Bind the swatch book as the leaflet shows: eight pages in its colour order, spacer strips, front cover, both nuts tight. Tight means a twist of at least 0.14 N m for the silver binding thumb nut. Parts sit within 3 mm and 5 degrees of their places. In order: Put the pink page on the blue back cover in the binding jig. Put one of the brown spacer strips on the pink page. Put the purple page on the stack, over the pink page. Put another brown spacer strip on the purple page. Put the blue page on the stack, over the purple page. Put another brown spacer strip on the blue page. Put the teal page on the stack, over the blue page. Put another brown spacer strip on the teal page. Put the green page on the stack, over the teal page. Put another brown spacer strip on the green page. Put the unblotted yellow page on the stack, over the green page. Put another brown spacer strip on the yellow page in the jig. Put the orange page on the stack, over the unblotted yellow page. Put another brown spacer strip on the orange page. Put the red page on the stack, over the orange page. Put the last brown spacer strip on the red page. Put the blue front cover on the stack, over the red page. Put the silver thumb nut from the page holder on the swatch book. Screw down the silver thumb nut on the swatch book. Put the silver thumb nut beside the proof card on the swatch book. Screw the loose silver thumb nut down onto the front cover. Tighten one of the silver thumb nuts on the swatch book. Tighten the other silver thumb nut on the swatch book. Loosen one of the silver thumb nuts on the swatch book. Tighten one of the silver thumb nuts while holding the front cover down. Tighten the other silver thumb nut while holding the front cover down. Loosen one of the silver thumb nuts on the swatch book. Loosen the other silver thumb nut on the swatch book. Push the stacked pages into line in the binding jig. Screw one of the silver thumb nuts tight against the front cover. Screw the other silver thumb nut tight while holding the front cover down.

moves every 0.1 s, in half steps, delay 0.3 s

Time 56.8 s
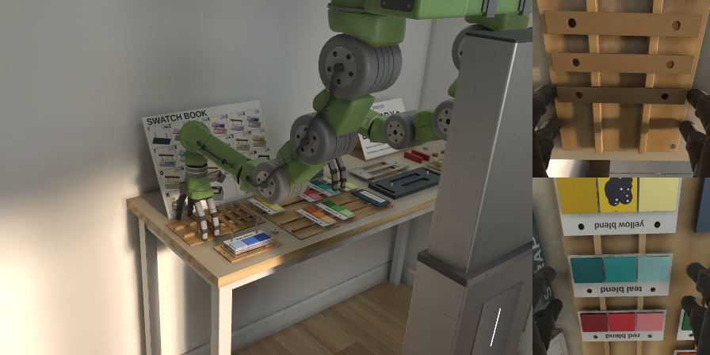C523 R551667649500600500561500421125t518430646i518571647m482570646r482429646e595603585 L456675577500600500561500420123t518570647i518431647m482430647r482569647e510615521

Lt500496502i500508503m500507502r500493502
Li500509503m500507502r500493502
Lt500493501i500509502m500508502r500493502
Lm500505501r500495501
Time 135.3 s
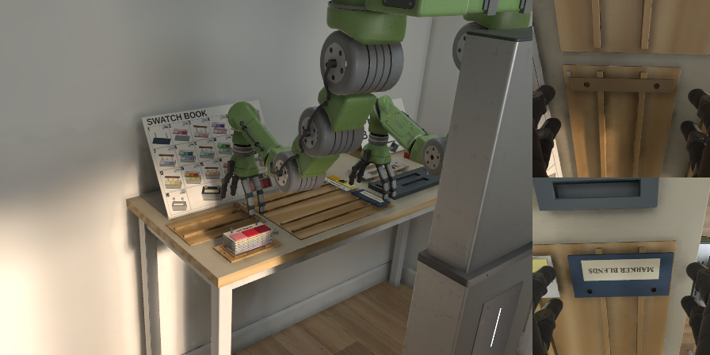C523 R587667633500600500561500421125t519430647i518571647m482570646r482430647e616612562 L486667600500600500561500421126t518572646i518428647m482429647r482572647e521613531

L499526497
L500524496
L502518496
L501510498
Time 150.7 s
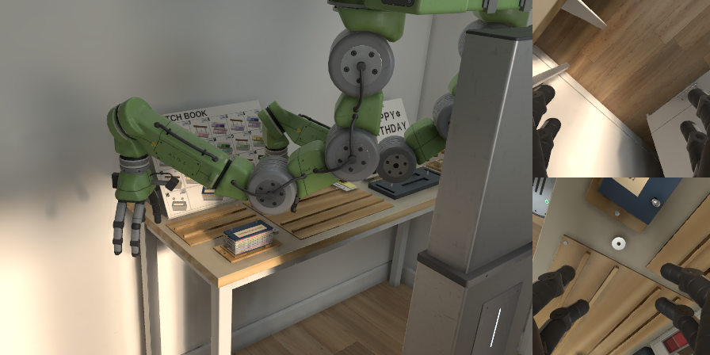C523 R512656580508597522406500535078t518450647i518544646m482540643r482461641e581613554 L434642504500600500487500401126t518572647i518428647m482429647r482571647e506607494

Rt500512487i500491498m500494499
Rt500511491i500495500m500496500
Rt500509495i500496500
R502506501t500506499
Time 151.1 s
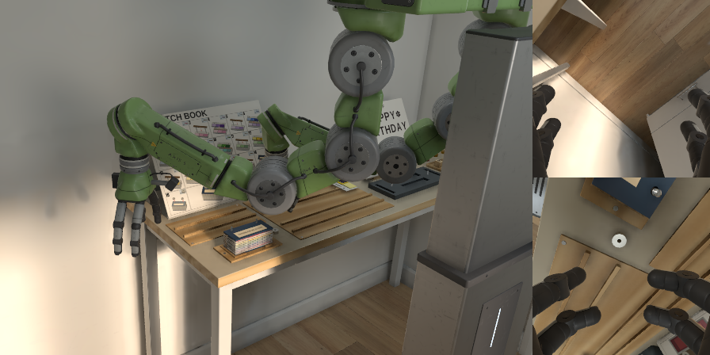C523 R512658581509597522408500538051t518462640i518529631m482527630r482474631e581613554 L434642504500600500487500401126t518572647i518428647m482429647r482571647e506607494

R502516501t500505500m500499500
R504528500t500501500
R506540501t500502500
R506548501
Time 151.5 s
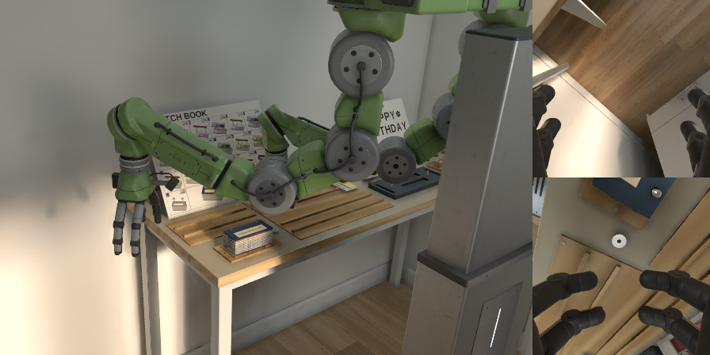C523 R512658581509597522407500538033t518474631i518523631m482523630r482477631e581613554 L434642504500600500487500401126t518572647i518428647m482429647r482571647e506607494

R504548500
R503540499
R503528499
R503516499
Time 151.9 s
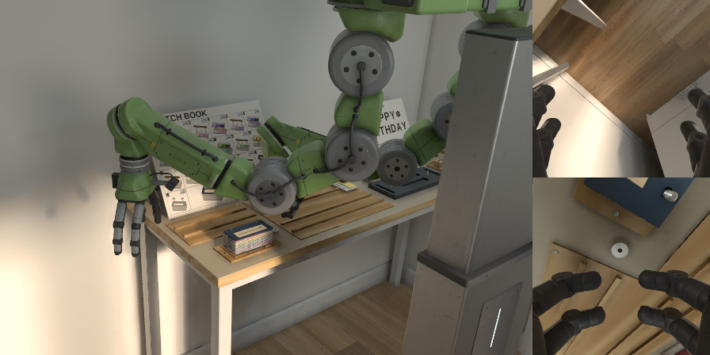C523 R513667581510597522408500538030t518477631i518523631m482523630r482477630e582615554 L434642504500600500487500401126t518572647i518428647m482429647r482571647e506607494

hold
hold
hold
hold
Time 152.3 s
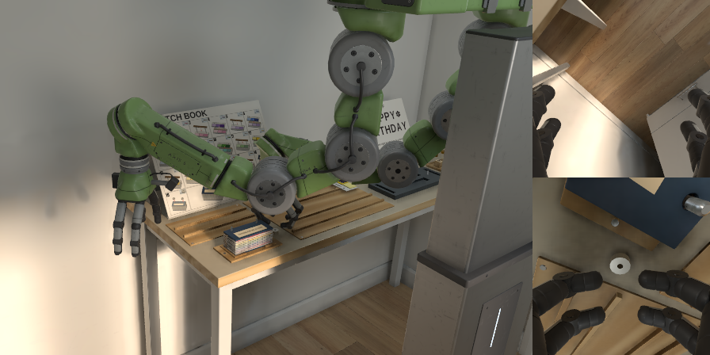C523 R513674581509597522408500538029t518477631i518523631m482523630r482477630e583616554 L434642504500600500487500401126t518572647i518428647m482429647r482571647e506607494

R503506499
R504514502
R504516502
R503514499
R503510499
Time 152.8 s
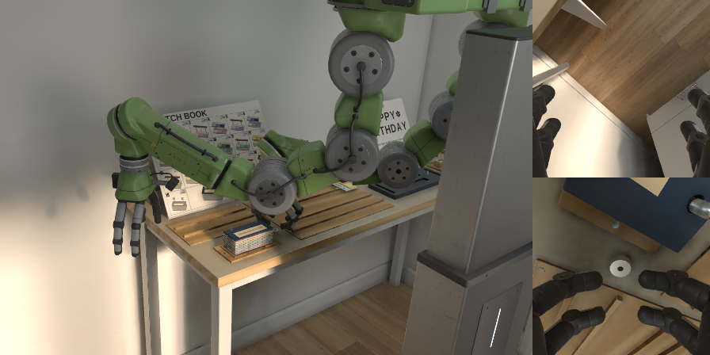C523 R513675581509597522407500538029t518477631i518523631m482523630r482477630e583616554 L434642504500600500487500401126t518572647i518428647m482429647r482571647e506607494

hold
hold
Rt500502500i500497500m500498500r500503500
Rt500505500i500495500m500495500r500505500
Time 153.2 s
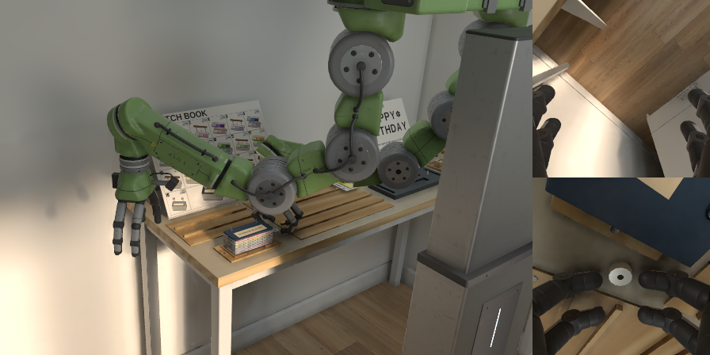C523 R513678581509597522408500538029t518477631i518523631m482523630r482477630e583616554 L434642504500600500487500401126t518572647i518428647m482429647r482571647e506607494

Ri500495500
Rt500504500i500495500m500495500r500505500
Rt500503500i500495500m500495500r500505500
Ri500495500m500495500r500505500
Rt500503499i500495500m500495500r500505500
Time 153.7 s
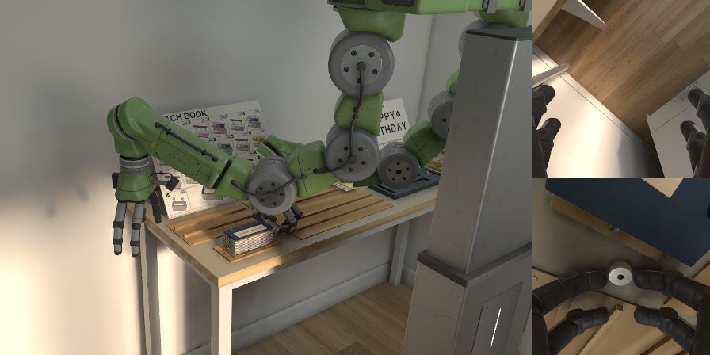C523 R513678581509597522408500538021t518481631i518518631m482518630r482481630e583617554 L434642504500600500487500401126t518572647i518428647m482429647r482571647e506607494

Rt500499499i500500499m500495500r500505500
Ri500501499m500495500r500505500
Rm500495500r500505500
Rt500499500m500495500r500505500
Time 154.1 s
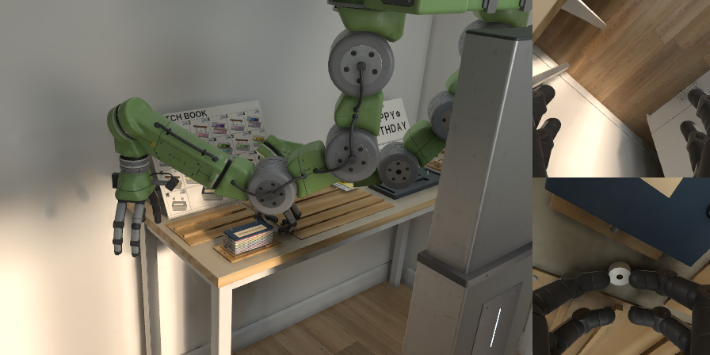C523 R513678581509597522408500538015t518484631i518514631m482513630r482487631e583617554 L434642504500600500487500401126t518572647i518428647m482429647r482571647e506607494

Rm500495500r500505500
Rt500503500i500498500m500499499r500501499
Rt500506498i500495498m500496497r500504497
Rt500507500i500496500m500497499r500503499
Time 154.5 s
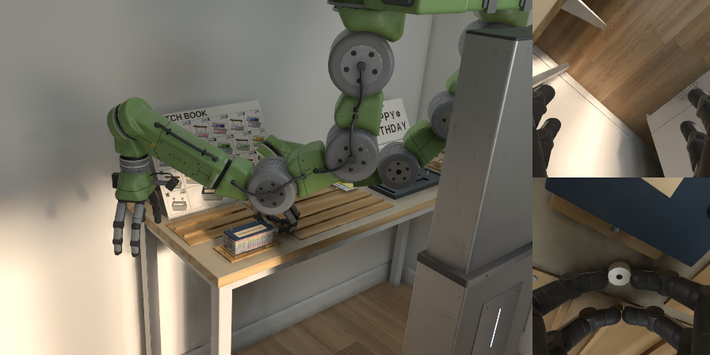C523 R513678581509597522408500538018t518482630i518515630m482507630r482492631e583617554 L434642504500600500487500401126t518572647i518428647m482429647r482571647e506607494

Rt500502500i500499500m500498500r500502500
Rt500503499i500495498m500496498r500505498
Rt500503498i500494497m500495497
Rt500504498i500493497m500494497r500507497
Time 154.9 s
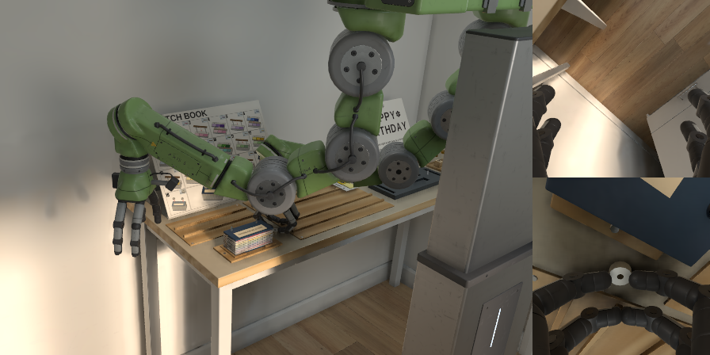C523 R513678581509597522407500538014t518485631i518515631m482506630r482493630e583617554 L434642504500600500487500401126t518572647i518428647m482429647r482571647e506607494

Rr500506497
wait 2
R503486499
R503470499
R500450500
R503432499t500505497i500493496m500493496r500507496
R503412499501494498500
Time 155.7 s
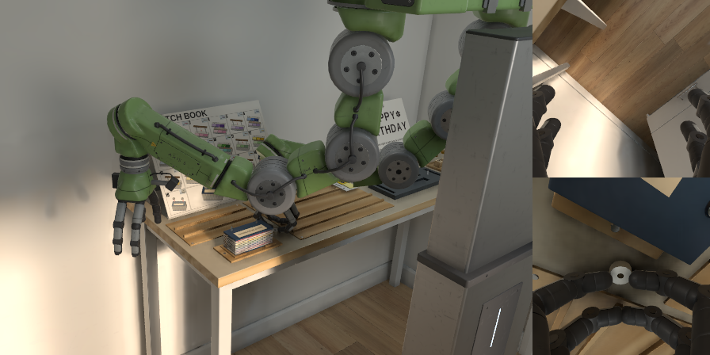C523 R513677581509597522407500538013t518486631i518514631m482506630r482494631e583616554 L434642504500600500487500401126t518572647i518428647m482429647r482571647e506607494

R501404498501484498500
R502426496500462500500
R503458495499440497500
R503480495499430497500
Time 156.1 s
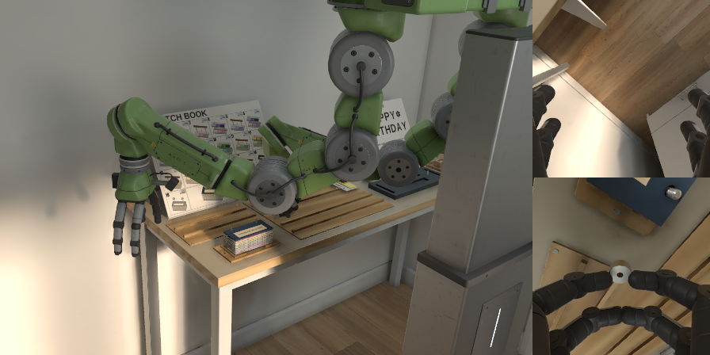C523 R513663581508597523407499536012t518486631i518514630m482506630r482494631e583615554 L434642504500600500487500401126t518572647i518428647m482429647r482571647e506607494

R501492494500428500500
R503498495500430500500
R503498495500430500500
R503498495500428500500
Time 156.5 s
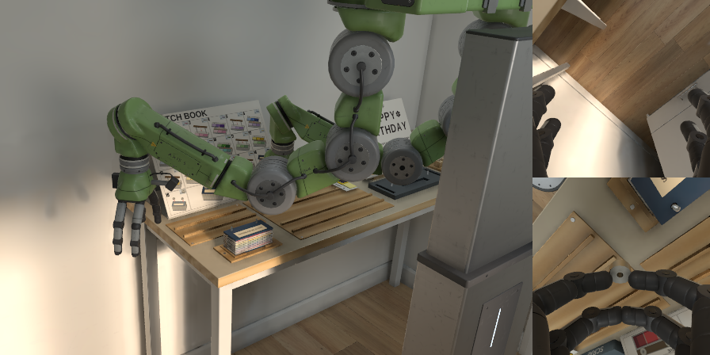C523 R513652581499597524400500497012t518486631i518514630m482506630r482494631e586614553 L434642504500600500487500401126t518572647i518428647m482429647r482571647e506607494

R502496496500428500500
R502496496500430500500
R502498496502430501500
R501498494500430500500
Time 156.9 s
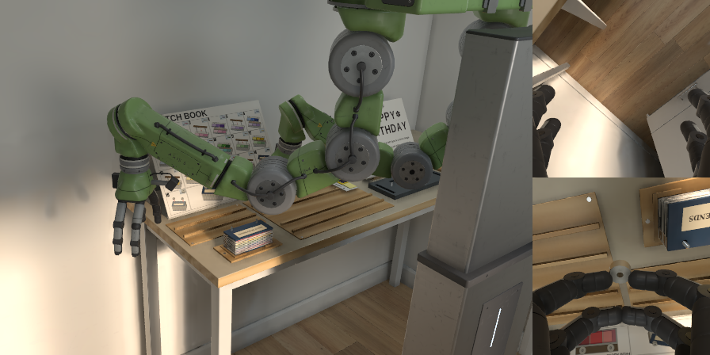C523 R512652579487597520416500446012t518486631i518514630m482506630r482494631e592616553 L434642504500600500487500401126t518572647i518428647m482429647r482571647e506607494

R500498496500430500500
R502498496500430500500
R502498496499428502500
R502496496499428502500
